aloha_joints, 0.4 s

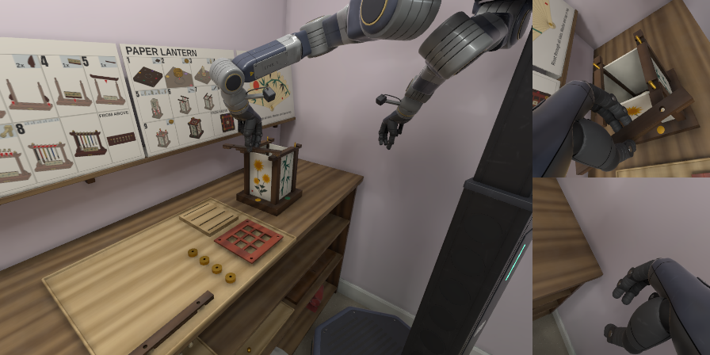R joints -97 76 139 132 -24 -33 -30, 303 -198 218, 0 0 -100, 83 -56 0, 34, tips 15 23 125, 24 71 126, 6 71 125, -10 40 67, -21 39 60. L joints -13 83 111 96 -57 -99 -142, 424 310 247, 0 0 -100, -59 81 0, 16, tips 15 -31 124, 24 -62 125, 6 -62 126, -10 -43 56, -22 -41 51. Torso joints 726. Base. Camera -256 693 498, 76 -49 -41, -53 -85 3
[-0.224, 1.441, 1.939, 1.669, -0.993, -1.727, -2.483, 0.16, 0.015, -0.031, 0.124, 0.024, -0.062, 0.125, 0.006, -0.062, 0.126, -0.010, -0.043, 0.056, -0.022, -0.041, 0.051, -1.692, 1.321, 2.432, 2.296, -0.419, -0.572, -0.525, 0.35, 0.015, 0.023, 0.125, 0.024, 0.071, 0.126, 0.006, 0.071, 0.125, -0.010, 0.040, 0.067, -0.021, 0.039, 0.060, 0.726, 0.000, 0.000, 0.000]

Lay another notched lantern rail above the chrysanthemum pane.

[-0.354, 1.471, 1.923, 1.538, -1.044, -1.707, -2.427, 0.01, 0.016, -0.042, 0.122, 0.024, -0.058, 0.124, 0.006, -0.057, 0.124, -0.010, -0.043, 0.056, -0.021, -0.040, 0.052, -1.693, 1.323, 2.431, 2.297, -0.421, -0.571, -0.525, 0.35, 0.015, 0.023, 0.125, 0.024, 0.071, 0.126, 0.006, 0.071, 0.125, -0.010, 0.041, 0.066, -0.021, 0.039, 0.060, 0.726, 0.000, 0.000, -0.001]
